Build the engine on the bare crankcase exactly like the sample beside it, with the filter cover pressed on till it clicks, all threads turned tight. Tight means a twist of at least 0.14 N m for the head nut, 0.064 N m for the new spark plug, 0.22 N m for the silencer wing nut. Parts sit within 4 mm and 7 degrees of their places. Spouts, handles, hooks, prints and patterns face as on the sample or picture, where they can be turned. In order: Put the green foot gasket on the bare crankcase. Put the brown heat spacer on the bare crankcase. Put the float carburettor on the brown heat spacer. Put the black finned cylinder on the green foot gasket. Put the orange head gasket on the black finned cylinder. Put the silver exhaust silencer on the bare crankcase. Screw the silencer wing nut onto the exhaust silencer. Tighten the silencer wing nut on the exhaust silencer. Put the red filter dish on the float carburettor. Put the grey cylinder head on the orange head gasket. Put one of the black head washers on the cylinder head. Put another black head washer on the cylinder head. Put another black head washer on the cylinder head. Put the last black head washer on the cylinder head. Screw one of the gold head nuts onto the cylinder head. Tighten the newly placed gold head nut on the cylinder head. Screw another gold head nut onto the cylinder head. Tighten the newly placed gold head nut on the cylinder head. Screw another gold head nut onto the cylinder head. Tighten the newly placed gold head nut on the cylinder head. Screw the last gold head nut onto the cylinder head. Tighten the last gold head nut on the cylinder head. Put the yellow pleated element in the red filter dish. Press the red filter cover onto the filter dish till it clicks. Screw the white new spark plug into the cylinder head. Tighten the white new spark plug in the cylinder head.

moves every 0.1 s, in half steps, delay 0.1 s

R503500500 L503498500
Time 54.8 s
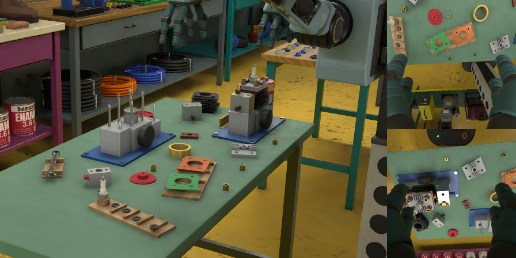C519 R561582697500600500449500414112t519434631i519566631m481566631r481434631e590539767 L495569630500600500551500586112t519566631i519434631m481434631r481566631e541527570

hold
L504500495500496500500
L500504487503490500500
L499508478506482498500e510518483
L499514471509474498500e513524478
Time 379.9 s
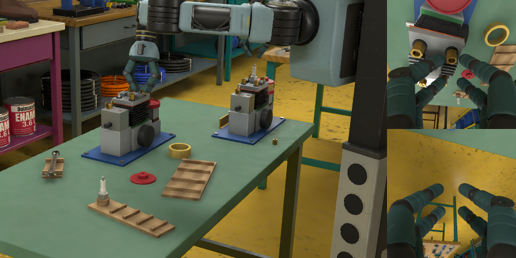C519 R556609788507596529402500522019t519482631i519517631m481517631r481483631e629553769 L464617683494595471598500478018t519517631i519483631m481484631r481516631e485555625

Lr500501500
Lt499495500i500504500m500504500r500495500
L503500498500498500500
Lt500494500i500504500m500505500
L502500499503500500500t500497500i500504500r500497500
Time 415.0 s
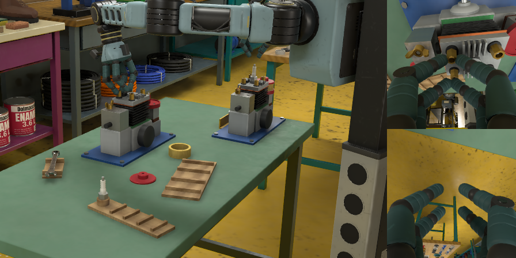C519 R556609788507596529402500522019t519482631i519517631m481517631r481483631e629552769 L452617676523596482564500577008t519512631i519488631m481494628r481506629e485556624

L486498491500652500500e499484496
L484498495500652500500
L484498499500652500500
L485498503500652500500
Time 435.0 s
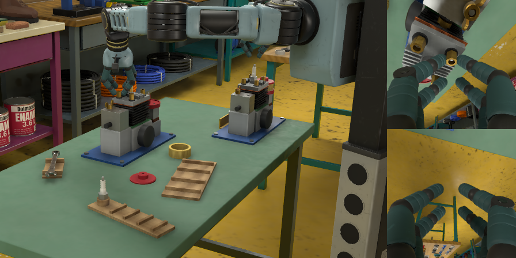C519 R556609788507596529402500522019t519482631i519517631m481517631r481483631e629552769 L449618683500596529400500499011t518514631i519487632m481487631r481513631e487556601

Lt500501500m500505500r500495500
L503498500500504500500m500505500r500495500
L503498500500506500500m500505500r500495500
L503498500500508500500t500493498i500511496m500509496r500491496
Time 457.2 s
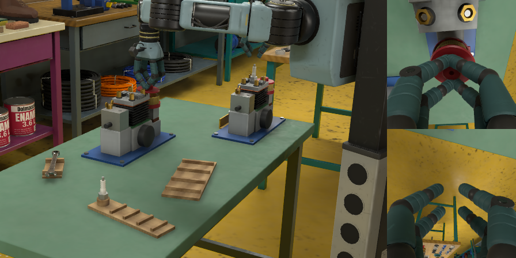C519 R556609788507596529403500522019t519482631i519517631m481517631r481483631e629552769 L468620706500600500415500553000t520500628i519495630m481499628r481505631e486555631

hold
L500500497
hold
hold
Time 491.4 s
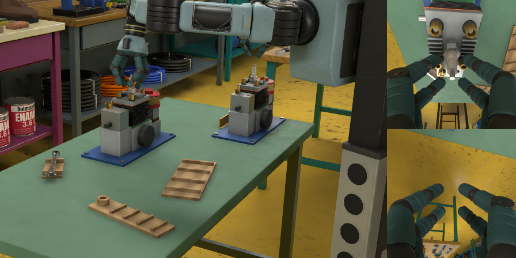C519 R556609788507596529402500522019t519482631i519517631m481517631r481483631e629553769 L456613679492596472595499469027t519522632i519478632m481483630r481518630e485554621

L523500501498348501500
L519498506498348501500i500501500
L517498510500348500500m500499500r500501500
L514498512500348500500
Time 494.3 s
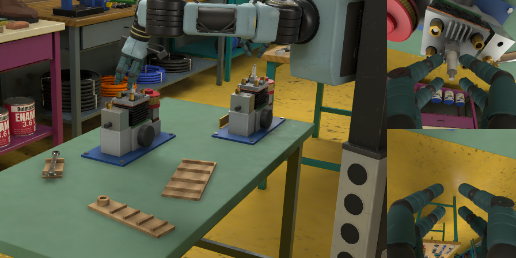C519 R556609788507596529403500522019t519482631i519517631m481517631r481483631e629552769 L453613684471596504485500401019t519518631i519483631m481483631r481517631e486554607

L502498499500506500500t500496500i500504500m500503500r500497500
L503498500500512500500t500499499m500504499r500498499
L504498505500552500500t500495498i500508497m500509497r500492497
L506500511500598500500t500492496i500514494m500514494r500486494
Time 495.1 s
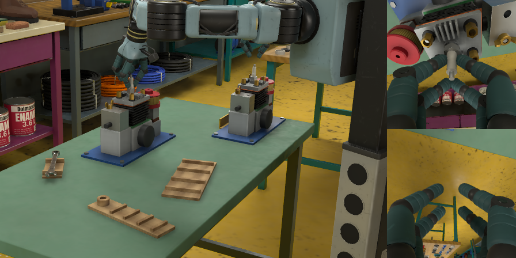C519 R556609788507596529402500522019t519482631i519517631m481517631r481483631e629552769 L454613687481596521426500433009t519512630i519488631m481494629r481506628e487555601

Re499500498 L520498503503652500500t499491496i500515493m500510495r500490495e497502512
L522498499503654500500
L521498495503654500500
L518498491501654502500
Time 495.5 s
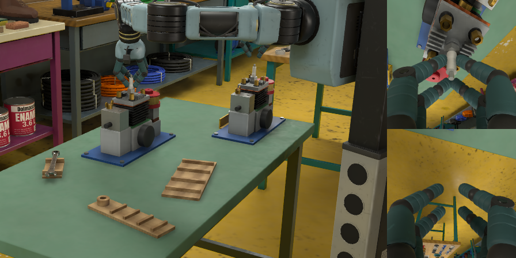C519 R556609788507596529402500522019t519482631i519517631m481517631r481483631e629552769 L458613687508596528403501525008t518512630i519488631m481494629r481505628e486557603

L516498488503654500500
L515498484502654499500
L511498482500654500500
L509498481500652500500
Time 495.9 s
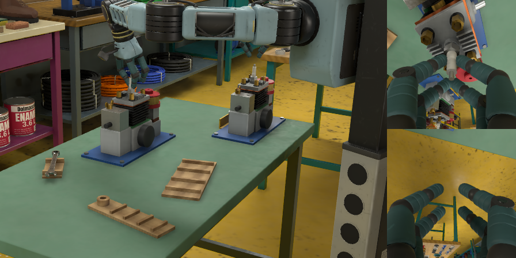C519 R556609788507596529402500522019t519482631i519517631m481517631r481483631e629552769 L461613686525596515449500586008t518512630i519488631m481494629r481505628e485558611

L503498480500652500500e499494566
L500498480500652500500e502492556
L496498481500654500500e503486545
L493498483500654500500
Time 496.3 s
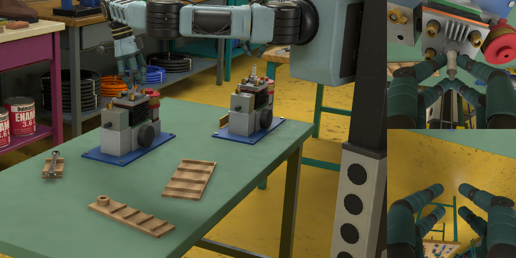C519 R556609788507596529402500522019t519482631i519517631m481517631r481483631e629552769 L461613682528596490534500594008t518512630i519488630m481494629r481505628e485557621

L488498487500654500500
L484498489500654500500
L482498493500652500500
L483498497500652500500
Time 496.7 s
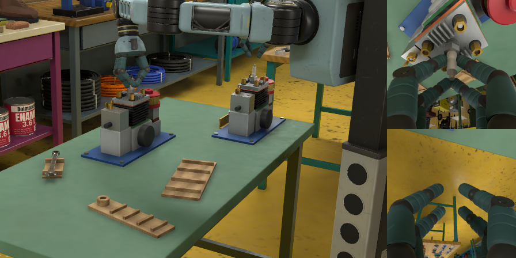C519 R556609788507596529402500522019t519482631i519517631m481517631r481483631e629552769 L458613679509596472595500533008t518512630i519488630m481494629r481505628e485555624

L484498502500652500500
L485498506500652500500
L487498510500652500500
L491498512500644500500e503490453
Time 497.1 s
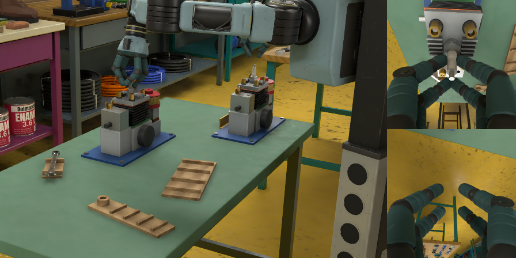C519 R556609788507596529402500522019t519482631i519517631m481517631r481483631e629552769 L454613680482596477579500439008t518512630i519488630m481494629r481505628e485554617

L496498508500604500500e502492466
L499498506500558500500
Lt501492497i499516493
hold
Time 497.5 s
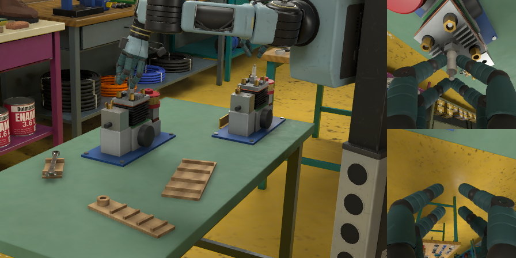C519 R556609788507596529402500522019t519482631i519517631m481517631r481483631e629552769 L453613682472596490534500406008t518512630i519488630m481494629r481505628e485553612

Li499515493
hold
L503498498500496500500t500496499i499508497m500505498r500495498
L503498498500490500500t499500500i500500501m500499500r500499500
L505498494500462500500t500502500i500498500m500498500r500502500
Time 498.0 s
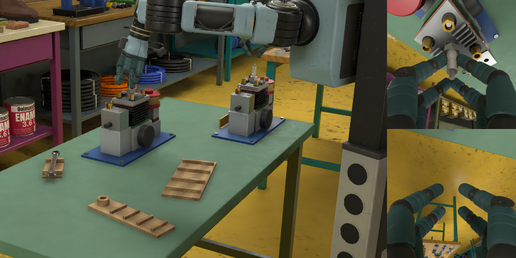C519 R556609788507596529402500522019t519482631i519517631m481517631r481483631e629552769 L453613682472596490534500406009t519513630i519488631m481494629r481506629e485553613

L506500488500418500500t500504500i500496500m500496500r500504500
L509500486500380500500t500508500i500493499m500491500r500511500
L513500488500358500500i500492499m500490501r500512501
L517498490498350501500t500504501i500495500m500490502r500510502
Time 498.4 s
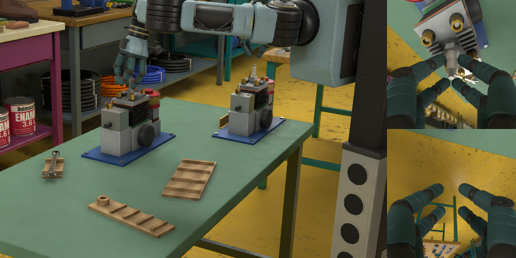C519 R556609788507596529402500522019t519482631i519517631m481517631r481483631e629552769 L454613680478596481566500425017t519517630i519484631m481490629r481509629e485553617

L521498492498348501500r500507502
L522498496498348501500m500496501
L523498501500348500500
L521500505500348500500e500510513
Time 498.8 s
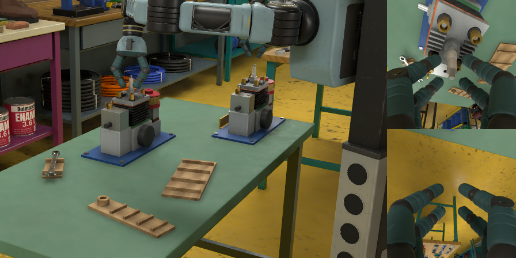C519 R556609788507596529402500522019t519482631i519517631m481517631r481483631e629552769 L458613679504596471599500513026t519521631i519479631m481480631r481520631e485556624

L517498510500348500500e500508497
L514500512500348500500e500506487
L511498514500346500500e499508471
L509498516500346500500e498506457
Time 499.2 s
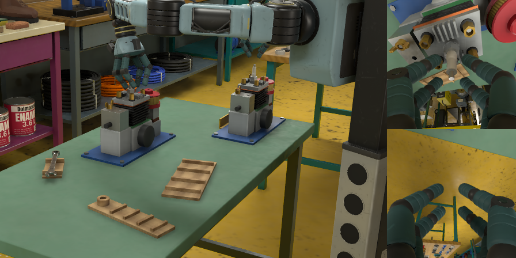C519 R556609788507596529402500522019t519482631i519517631m481517631r481483631e629552769 L461613681525596485553500585026t519521631i519479631m481479631r481520631e485557622

L505498516500348500500e499504448
L500498517500348500500e503502443
L495498516500348500500e504500442
L493498515500346500500e506498441
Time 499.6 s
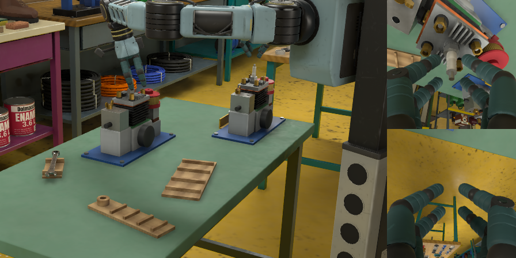C519 R556609788507596529402500522019t519482631i519517631m481517631r481483631e629552769 L461613684528596506478500598026t519521631i519479631m481479631r481521631e485557614

L490498513502346499500e510496446
L487498510502346499500
L484498505502348499500
L484498502502348499500
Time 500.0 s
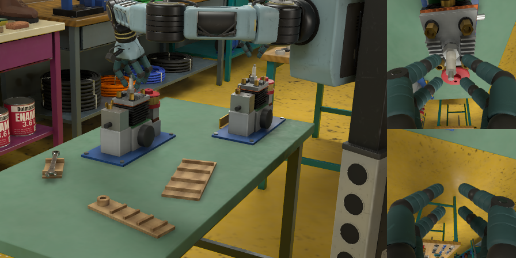C519 R556609788507596529403500522019t519482631i519517631m481517631r481483631e629552769 L459613687512596525411500545026t519521631i519479631m481479631r481521631e486557604

L483498497502348499500
L485498493500348500500
L487498490500346500500
L490498487501346502500e495488526
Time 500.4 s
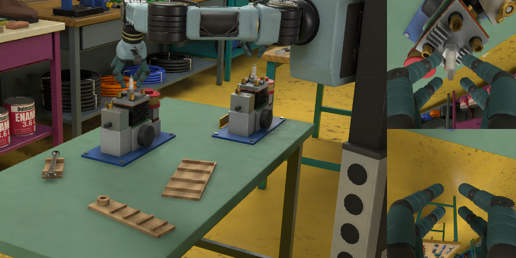C519 R556609788507596529403500522019t519482631i519517631m481517631r481483631e629552769 L455613687486596524414500450026t519521631i519479631m481479631r481521631e487556601

L494498485501346502500
L497496485501374502500
L500496490501420502500
hold
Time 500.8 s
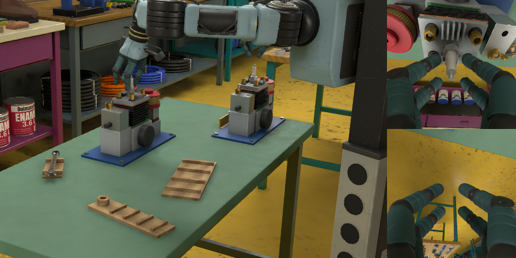C519 R556609788507596529402500522019t519482631i519517631m481517631r481483631e629552769 L453613685473596508471500404026t519521631i519479631m481479631r481521631e486555605

hold
hold
hold
L502500499499502498500t500494500i500505500m500505500r500495500
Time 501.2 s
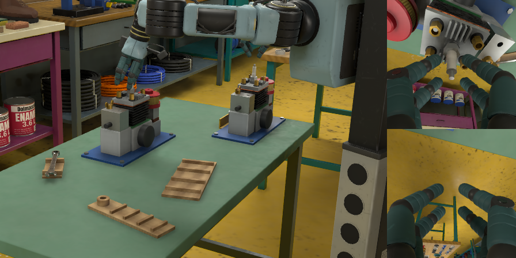C519 R556609788507596529402500522019t519482631i519517631m481517631r481483631e629552769 L453613684471596504486500401026t519521631i519479631m481479631r481521631e486554607

L502500499499504498500i500510500
L502500499500506500500r500495500
L502498499500506500500t500494500i500504500m500505500r500495500
Lm500505500r500495500
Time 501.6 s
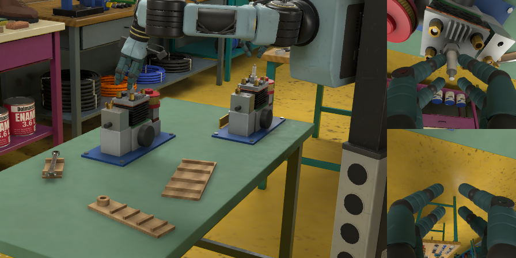C519 R556609788507596529402500522019t519482631i519517631m481517631r481483631e629552769 L453613684472596505484500401013t519515631i519486631m481484631r481516631e486554607

L503498500500512500500i500499500m500505500
L504500505500552500500t500497498i500508497m500504498r500495498
L506500511500600500500t500493496i500514494m500509495r500490495
L509500516500634500500t500491495i500518492m500512493r500487493
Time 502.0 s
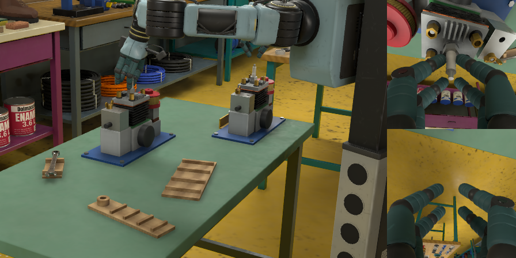C519 R556609788507596529402500522019t519482631i519517631m481517631r481483631e629552769 L453613685473596509468500405010t519513631i519486631m481489630r481511630e486555606

L512498513501648502500i500517493m500510495e507500475
L517498510503650500500t499490496i500517493m500508497
L519498506503652500500r500493497
L520498503502652499500
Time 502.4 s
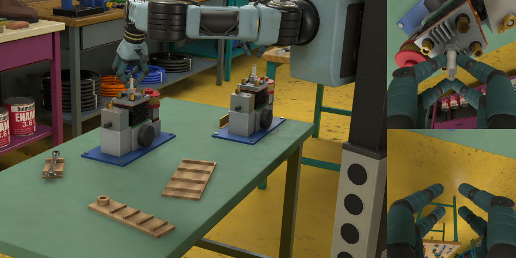C519 R556609788507596529402500522019t519482631i519517631m481517631r481483631e629552769 L455613687489596526408500460008t519512630i519488630m481494628r481506627e487555601

L520498500500654500500t500490496
L521498495501654502500
L520498490503654500500
L518498487503654500500
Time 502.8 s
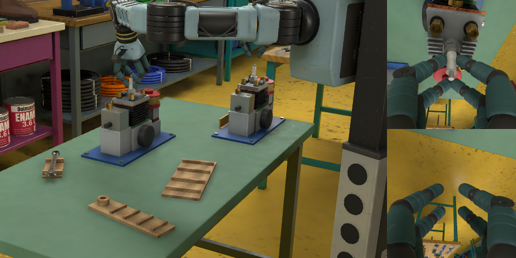C519 R556609788507596529402500522019t519482631i519517631m481517631r481483631e629552769 L459613687514596525411501546008t519512630i519488631m481494628r481506628e486557604

L515498484502654499500
L511498482502654499500e492498570
L507498480500654500500e495494571
L503498480500654500500e499494566
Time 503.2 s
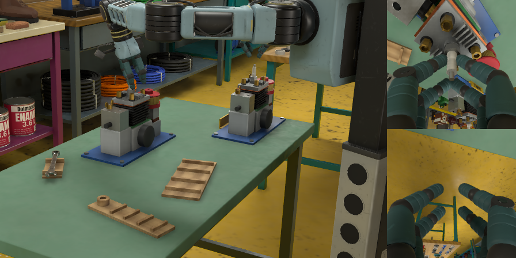C519 R556609788507596529402500522019t519482631i519517631m481517631r481483631e629552769 L461613684529595506480500598008t519512630i519488631m481494628r481506628e485558613

L500498480500652500500e502496556
L494498482500652500500e501496549
L490498483500652500500e502492536
L488498487500654500500e503488520
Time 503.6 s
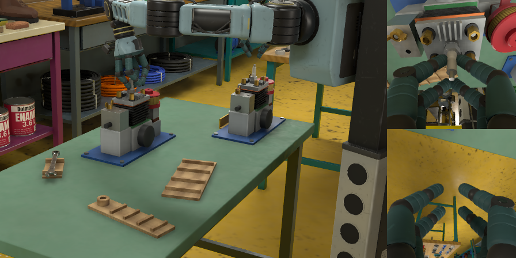C519 R556609788507596529402500522019t519482631i519517631m481517631r481483631e629552769 L460613680521596479571500570008t519513630i519488631m481494628r481506628e485556624

L486498488500654500500
L482498493500654500500
L483498497499652498500
L484498502499652498500
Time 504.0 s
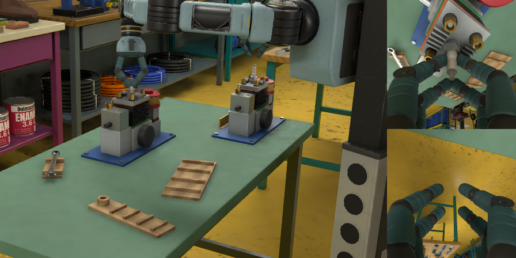C519 R556609788507596529403500522019t519482631i519517631m481517631r481483631e629552769 L457613679500596471600500500008t519513630i519488631m481494628r481506628e485555624

L485498506499652498500
L487500510500652500500
L491498512500644500500
L496498508500604500500
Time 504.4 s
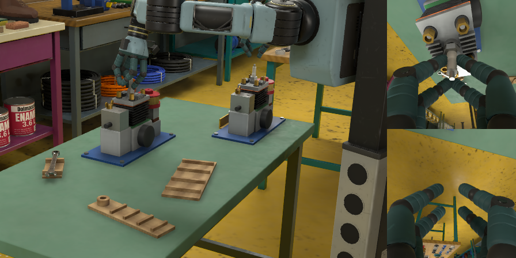C519 R556609788507596529402500522019t519482631i519517631m481517631r481483631e629552769 L454613681477596481564500423008t519513630i519488631m481494628r481506628e485554618

hold
hold
hold
hold
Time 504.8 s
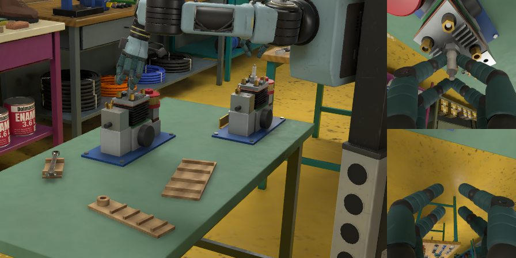C519 R556609788507596529403500522019t519482631i519517631m481517631r481483631e629552769 L453613682472596490533500406008t519512630i519488631m481494628r481506628e485554613

hold
L503498498500494500500t500495498i500509496m500504498r500496498
L503498498500482500500t500501500i500501500m500501500r500501500
L504498492500444500500t500502500i500498500m500498500r500502500e499494528
L508500487500404500500t500504500i500496500m500496500r500504500
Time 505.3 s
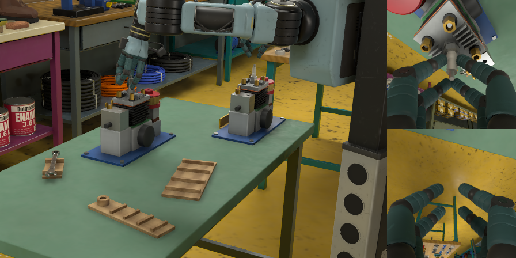C519 R556609788507596529402500522019t519482631i519517631m481517631r481483631e629552769 L453613682474596487544500410011t519514631i519487631m481493628r481508628e485554614

L512500486500374500500t500507500i500492500m500491501r500508501
L516500488500360500500m500489502r500510502
L518498491500356500500m500490502r500509502
L520498493498356501500i500498500m500493502r500507502
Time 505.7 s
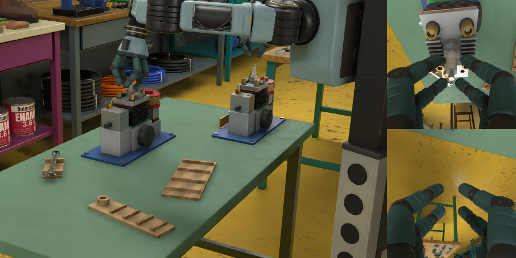C519 R556609788507596529402500522019t519482631i519517631m481517631r481483631e629552769 L455614680488596474590499456024t519520631i519480631m481485629r481515629e485554620

L520498497498356501500
L520498500498356501500m500497501r500503501
Re497502500 L519498506498356501500e500506510
L517498510498356501500e502504496
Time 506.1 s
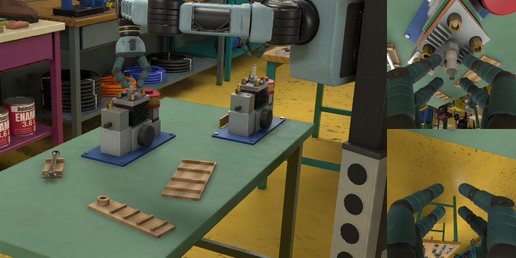C519 R556609788507596529402500522019t519482631i519517631m481517631r481483631e629552769 L459613679511596473593500537026t519521631i519479631m481480631r481520631e485556624

L514498512500356500500e500504487
L512498513500356500500
L508498514500356500500
L505498516500356500500
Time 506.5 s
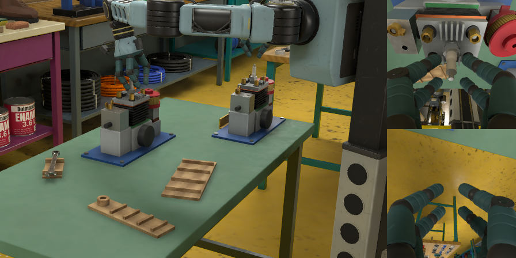C519 R556609788507596529402500522019t519482631i519517631m481517631r481483631e629552769 L461613682528596490535500594026t519521631i519479631m481479631r481521631e485557622

L500498517500356500500
L496500515500356500500
L492500513500354500500
L492504509500362500500
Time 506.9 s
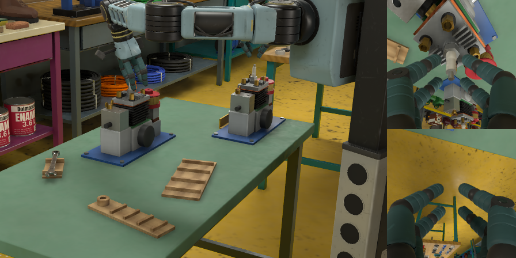C519 R556609788507596529403500522019t519482631i519517631m481517631r481483631e629552769 L461614685526596513454500589026t519521631i519479631m481479631r481521631e485558613

L495512506502402499500
L498518501502446499500e501500484
L500516500
hold
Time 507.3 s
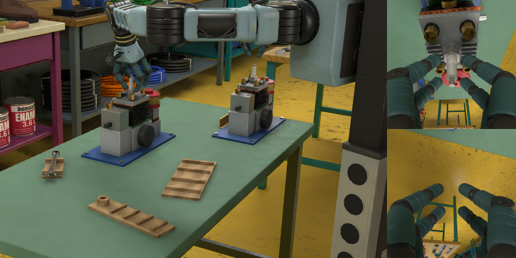C519 R556609788507596529403500522019t519482631i519517631m481517631r481483631e629552769 L459616687516596525415500553026t519521631i519479631m481479631r481521631e486558605

L502502499500500500500
hold
hold
L503498500t500496500i500505500m500505500r500495500
hold
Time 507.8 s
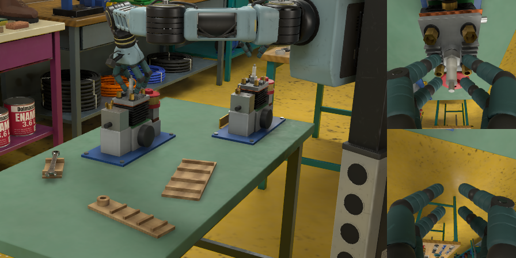C519 R556609788507596529402500522019t519482631i519517631m481517631r481483631e629552769 L459617687516596525415500552026t519521631i519479631m481479631r481521631e486558605

Lt500496500i500505500
L504498499500502500500t500496500i500505500m500505500r500495500
Lt500496500i500500499m500505500r500495500
L504498499500504500500t500501500m500505500
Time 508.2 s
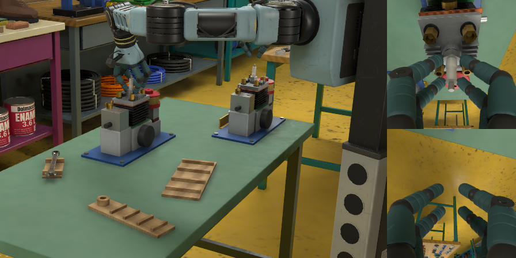C519 R556609788507596529402500522019t519482631i519517631m481517631r481483631e629552769 L459617687516596525415500552018t519517631i519483632m481485631r481515631e486558605

Li500500499m500505500r500495500
L504500499500506500500m500505500r500495500
L503498498500508500500i500499500m500505500r500495500
L503498498500510500500m500505500r500495500
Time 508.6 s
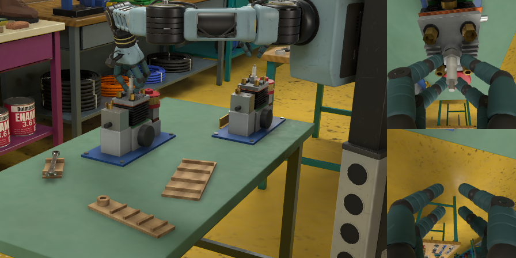C519 R556609788507596529402500522019t519482631i519517631m481517631r481483631e629552769 L459617687517596524416501555020t519518631i519482631m481490631r481509631e486558605

L504498499501514502500m500505500r500495500
L504498499501524502500t500489496i500517494m500515492r500485492
L506498495500556500500t500477489i500534482m500530479r500470479
L511498492500588500500t500470483i500542471m500539466r500461466
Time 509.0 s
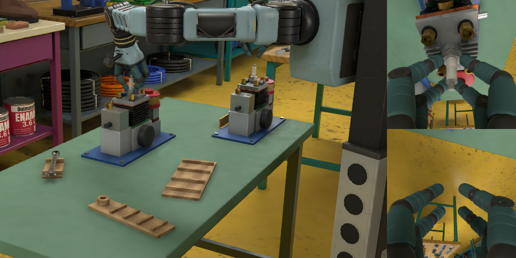C519 R556609788507596529402500522019t519482631i519517631m481517631r481483631e629552769 L460617686520596522426500567015t519516630i519485630m481495630r481505630e486558607

L512498489500612500500
L510498487500622500500t500472485m500537468r500463468
L508498484500626500500
L505498484500626500500
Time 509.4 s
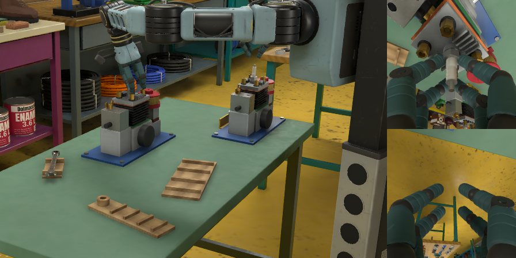C519 R556609788507595529402500522019t519482631i519517631m481517631r481483631e629552769 L461617684529596505483500599014t519515630i519485630m481495630r481505630e485559615

L503498483500626500500e499494556
L498498484500624500500e501490549
L498498487500610500500
L496498488500596500500
